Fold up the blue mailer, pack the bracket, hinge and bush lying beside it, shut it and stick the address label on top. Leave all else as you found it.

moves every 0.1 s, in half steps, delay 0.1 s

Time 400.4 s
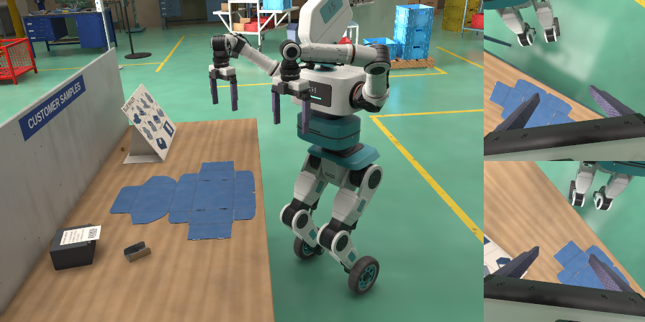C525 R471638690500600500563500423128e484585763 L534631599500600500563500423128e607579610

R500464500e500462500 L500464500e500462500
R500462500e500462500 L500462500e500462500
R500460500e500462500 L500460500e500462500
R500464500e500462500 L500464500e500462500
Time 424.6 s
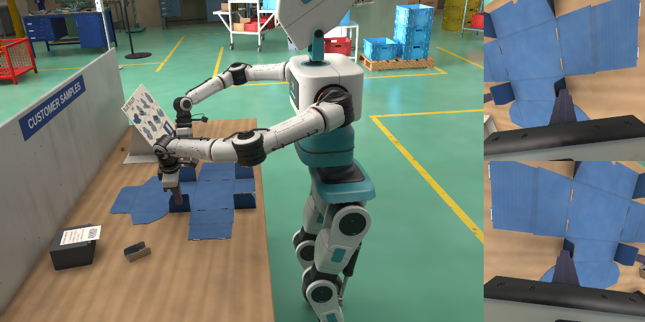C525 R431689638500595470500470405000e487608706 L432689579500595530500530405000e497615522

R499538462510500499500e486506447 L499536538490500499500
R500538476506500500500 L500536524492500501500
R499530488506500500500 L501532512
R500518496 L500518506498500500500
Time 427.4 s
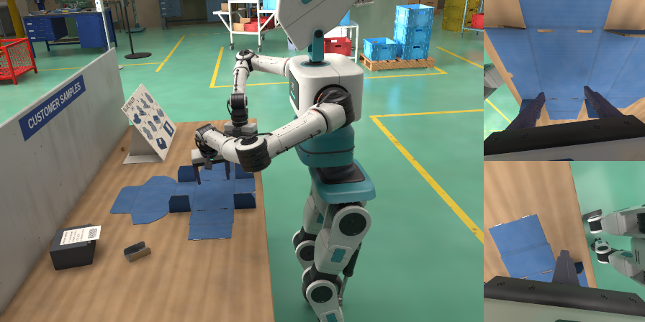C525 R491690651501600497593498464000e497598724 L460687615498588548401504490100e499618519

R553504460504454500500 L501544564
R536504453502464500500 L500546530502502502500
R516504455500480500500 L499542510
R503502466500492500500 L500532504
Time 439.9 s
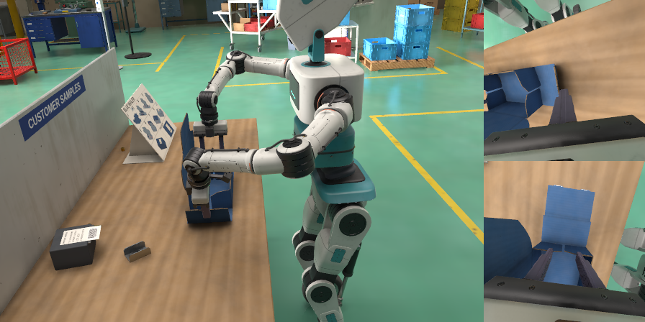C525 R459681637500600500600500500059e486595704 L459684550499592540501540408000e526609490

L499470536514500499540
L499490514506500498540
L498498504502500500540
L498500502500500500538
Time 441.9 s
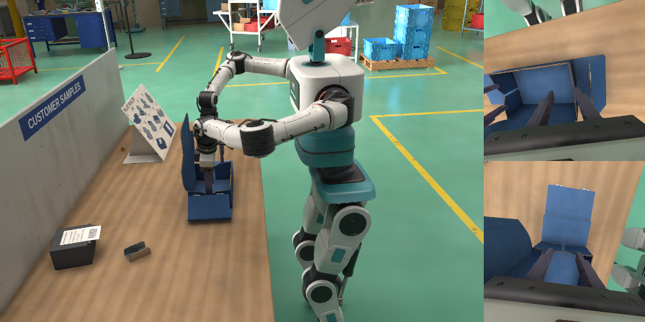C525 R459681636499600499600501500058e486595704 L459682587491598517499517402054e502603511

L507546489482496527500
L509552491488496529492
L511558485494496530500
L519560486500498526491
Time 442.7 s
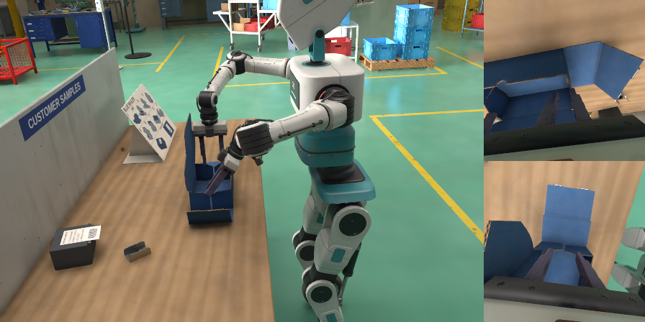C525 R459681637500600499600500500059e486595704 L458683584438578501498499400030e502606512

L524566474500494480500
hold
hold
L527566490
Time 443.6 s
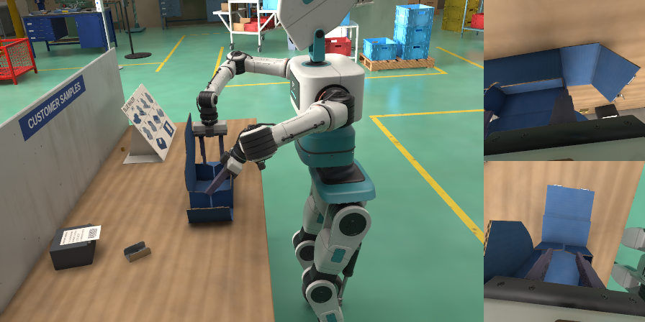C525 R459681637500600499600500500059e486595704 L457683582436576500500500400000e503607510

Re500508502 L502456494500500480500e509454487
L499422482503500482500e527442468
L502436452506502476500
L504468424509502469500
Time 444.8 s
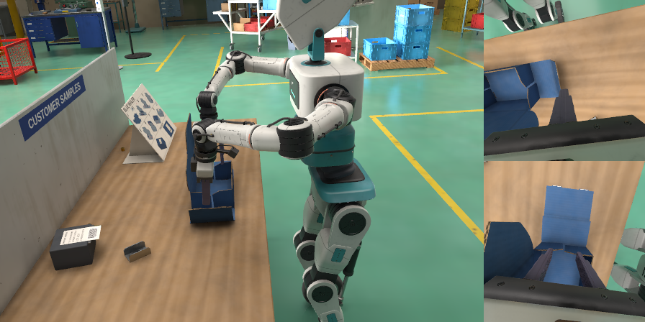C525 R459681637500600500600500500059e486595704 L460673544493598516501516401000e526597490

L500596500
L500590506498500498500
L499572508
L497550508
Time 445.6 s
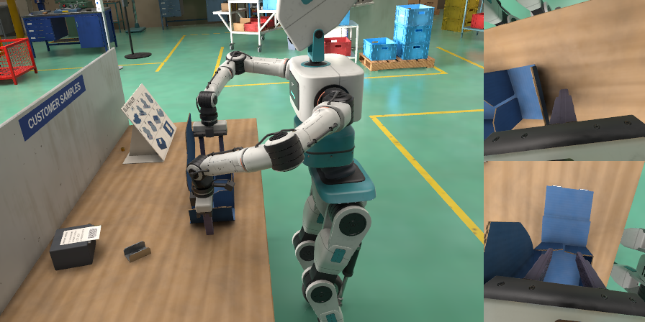C525 R459681637500600500600500500059e486595704 L461699544500599517502517401000e519606494

R502516502 L500502504
R502512498500498500500 L504502520494498500500
R502510494500494500500 L509502539490496501500
R501508490500494500500 L507502543488498501500e470490524
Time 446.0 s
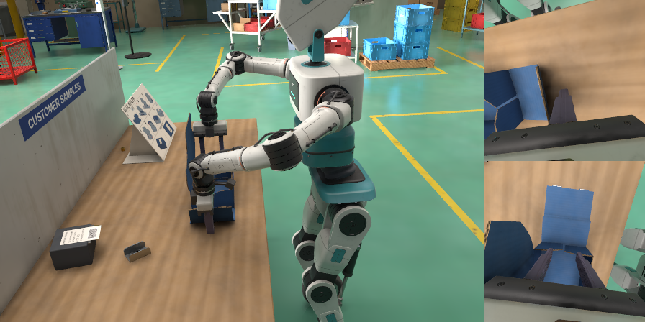C525 R459681636500600500600500502059e486595704 L461699547500599514502514401000e518606495

R501510486 L503504538490498499500e468490527
R501512486 L500504530
R501514492 L500502524
R500514496 L499494514508500499500
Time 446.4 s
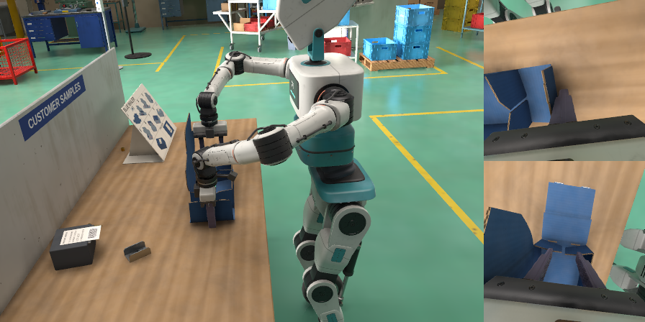C525 R459681634500600500600500504060e485595702 L462700554499600509504509400000e513604500

L499484510516502499500
L497474508522500502500
L497466512526500502500
L498460520532500501500
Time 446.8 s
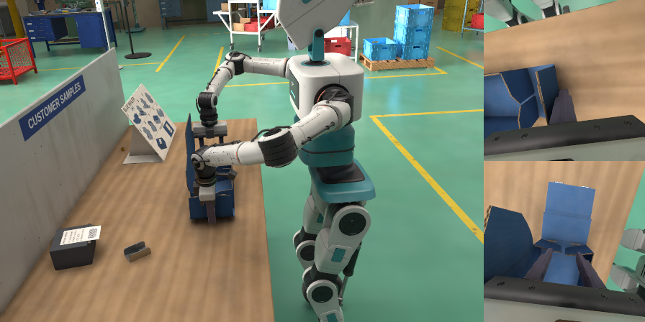C525 R459681634500600500600500504060e485595702 L462696556499598519504519402000e516605497

L498460526536500501500
L497462532536500501500
L497464534536500501500
L497466536536500501500
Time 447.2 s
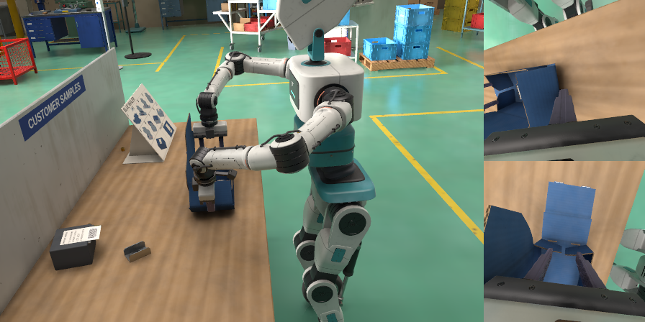C525 R459681634500600500600500504060e485595702 L462687563498589546503546411000e523607492

L497470536536500501500
L497478532536500501500
L498486524532500501540
L497492514520500502540
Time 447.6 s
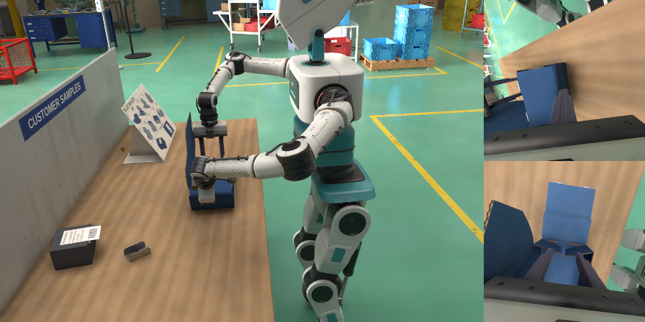C525 R459681634500600500600500504060e485595702 L461681570498573568503568427000e526611490

L498496506506500500540
L500500502500500500540
L500502500500500500540
L500504500500500500524
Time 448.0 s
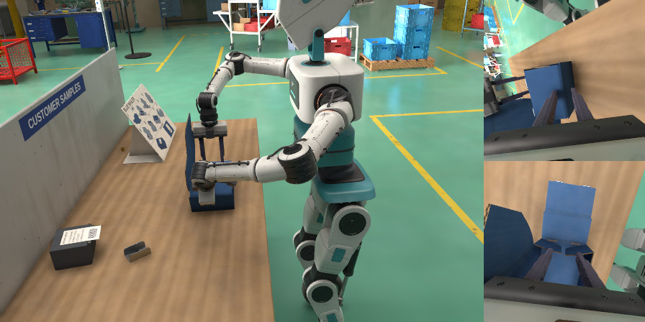C525 R459681634500600500600500504059e485595702 L461680571497570572502572430047e527613490

L498502500
hold
hold
hold
hold
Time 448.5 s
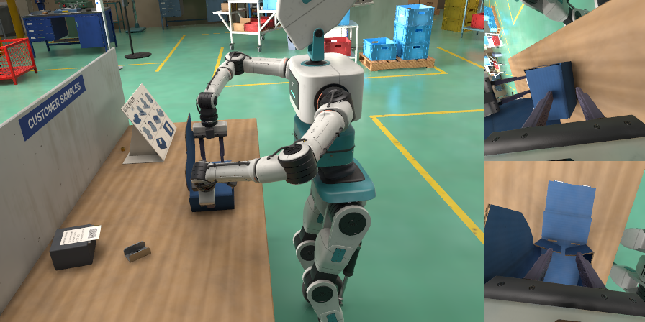C525 R459681634500600500600500504059e485595702 L461680571497570572502572430060e527613490

hold
L498502500
hold
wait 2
R500514500 L498504522486500499500e477482510
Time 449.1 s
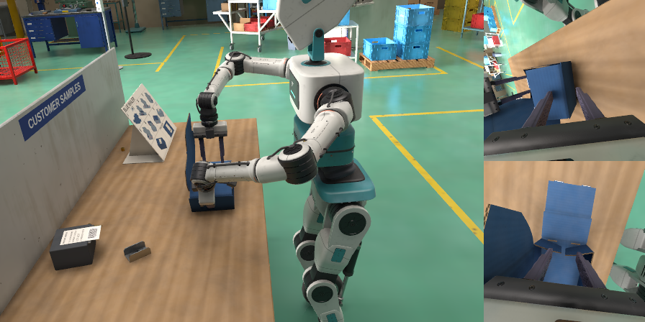C525 R459681634500600500600500504059e485595702 L461680571497570572502572430060e527613490

R500516500 L496502544474500498500e458466521
L496496550468500497500e452462528
L496494546466500497500
L499498540464500499500
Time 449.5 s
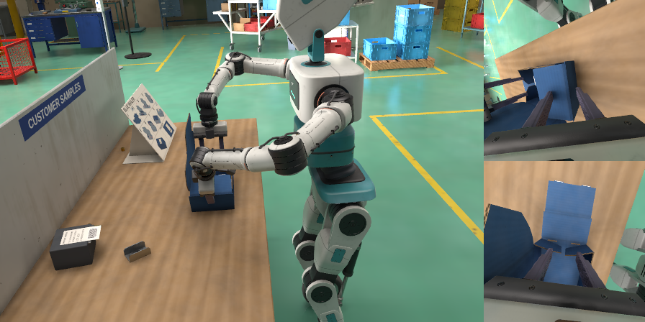C525 R459681634500600500600500504059e485596702 L461680577498578562503562422060e520607494

L499506534464500499500
L498514526466500501500
L499522516466500503497
L499524508465498507500
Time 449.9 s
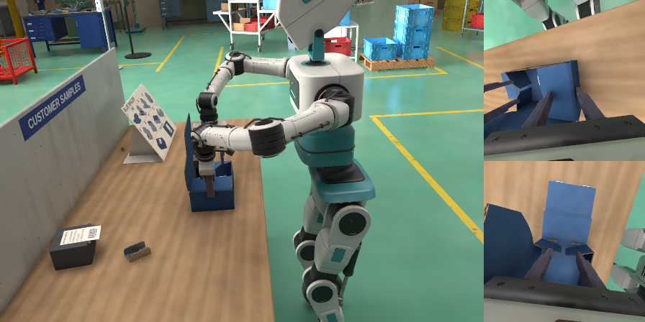C525 R459681634500600500600500504060e485595702 L460680585498593536503536407061e508600504

L500524504469498514494
L502526502472498520500e477478536
L504528500476498526493e481480533
L504530496482498529500e486488527
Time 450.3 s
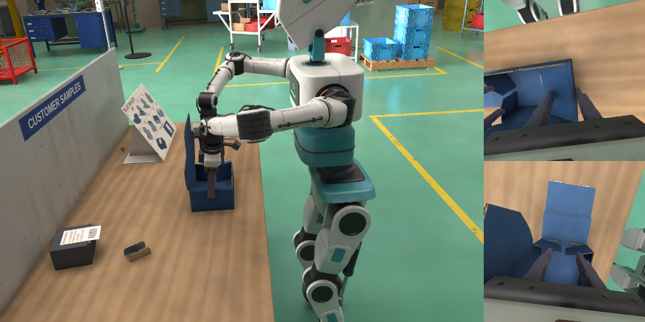C525 R459681634500600500600500503061e485595702 L460684586486598511502512401055e501594514

L506530498487496531490e488502519
L506528495491496531492
L508528497497500532491
L509524485499500534500
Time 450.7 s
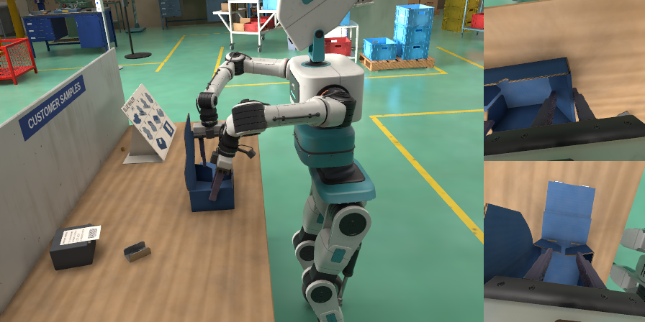C525 R459681634500600500600500503061e485596702 L461688584462592498504499400040e498593519

L510516475499500532500
L506508480501500518500
L501504490
L498502496
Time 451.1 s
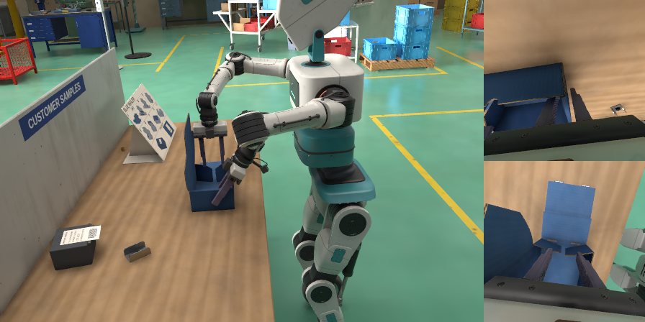C525 R459681634500600500600500503060e485596702 L463691581443582498503500400032e499599517

hold
hold
L498502498500500500469
hold
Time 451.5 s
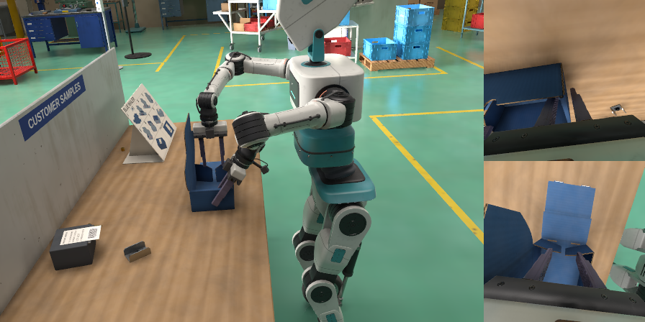C525 R459681634500600500600500503060e485596702 L463691581443582498503500400032e499599516

hold
hold
hold
hold
L498500500500500500500
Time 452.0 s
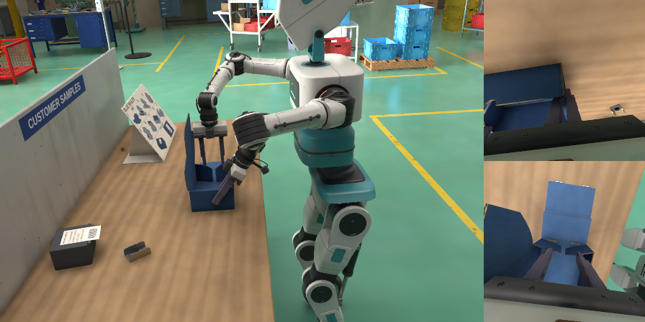C525 R459681634500600500600500503060e485596702 L463692580443582498503500400009e499599516

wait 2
R502490498498510500460e502488502
R506468497498522500460e505476508
R511460493496530500460e505478508
R515466489494534498460e505484508
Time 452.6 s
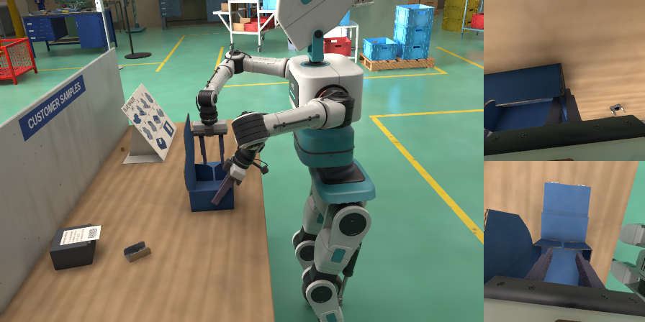C525 R460678633501600499600499495047e486593702 L462692580443582498503500400009e499599516

R519478484494536498474
R520488478496536498500
R516492471496536498500
R513494469496536498500
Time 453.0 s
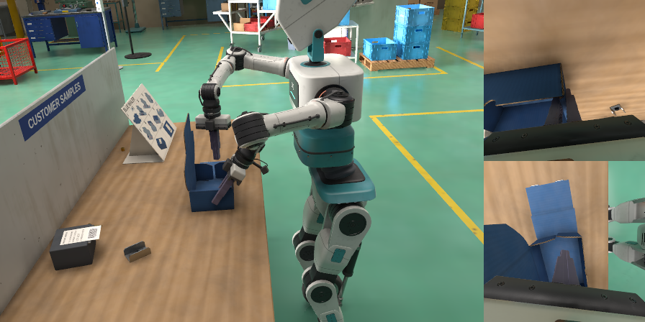C525 R464672630501600495595497469000e486591703 L462692580443582498503500400009e499599516

R507496466496536498500
R501496466496536498500
R495498467494536498500e495494482
R493498467494534498500
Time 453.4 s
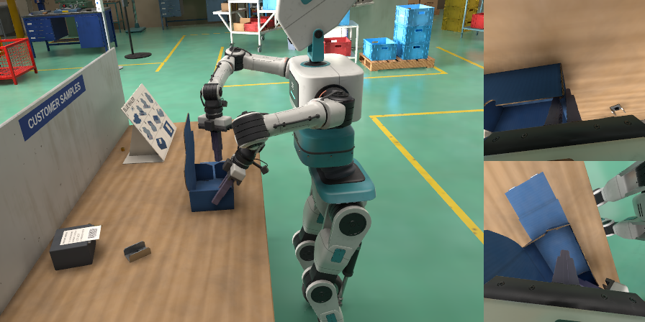C525 R466671623501600492583495444000e485590699 L462692580443582498503500400009e499599516

R493498465496534498500
R493500465496536498500
R493498467494536500500
R491498467494536500500
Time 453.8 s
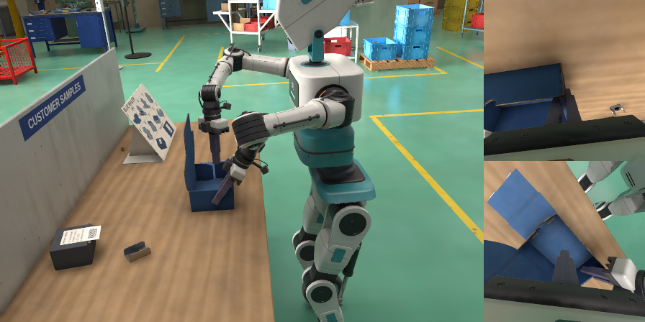C525 R464671615500599489564491424000e484590694 L462692580443582498503500400009e499599516

R491498467496536498500
R491498465496536498500
R493498465494534498500
R491500467494534500500e498492476
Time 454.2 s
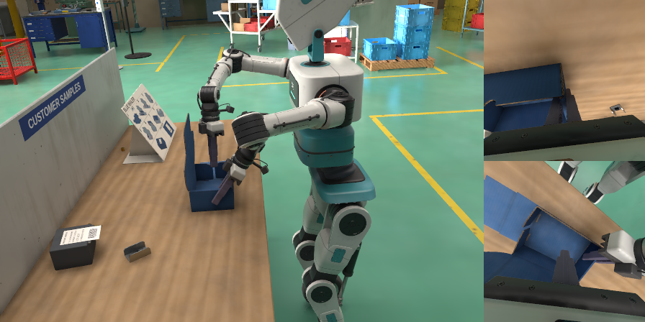C525 R462670608498599486541488410000e483590689 L462692580443582498503500400009e499599516

R491500467496536500500
R491498465496536498500
R488500455496530498500
R483502442496522500500
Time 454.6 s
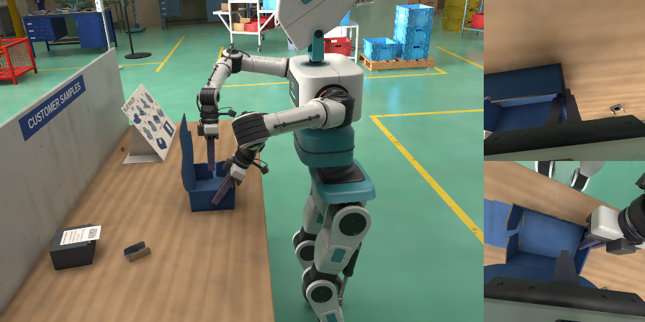C525 R460670600495598483515484402000e482589683 L462692580443582498503500400009e499599516

R480508426498512500500
R479518418
R483532438e506522432
R490544469
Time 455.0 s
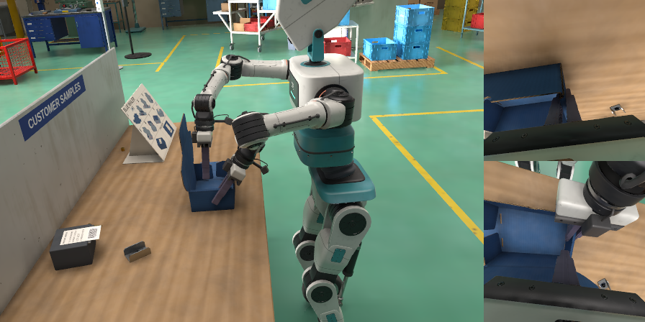C525 R456672585494598483504483402000e482593667 L462692580443582498503500400009e499599516

R497540492
R502532502
R504530504 L500500502
R507540509
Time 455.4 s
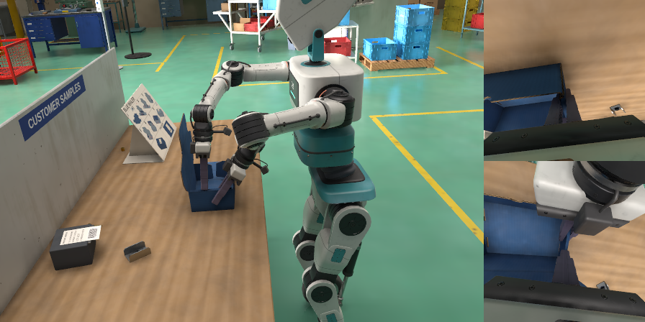C525 R455678581494598482504482402000e483596662 L462692580443582498503500400009e499599516

R507544509
R507546509 L500500502500500500510
L500500500500500500507
L500500498
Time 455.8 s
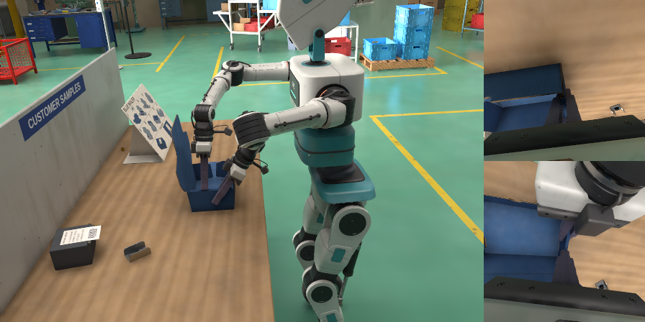C525 R455678581493598480504480402000e482597664 L462692580443582498503500400009e499599516

hold
L498500498500500500508
hold
hold
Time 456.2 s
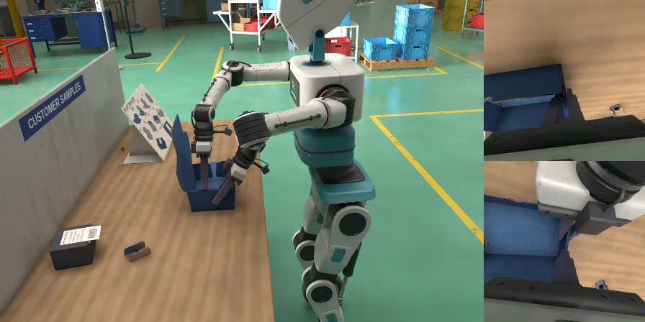C525 R455678581493598480504480402000e482597664 L463691580442582498503500400016e499599516

hold
R507544509 L498502500500500500506
R504530504 L498502502
R502516502 L498502504
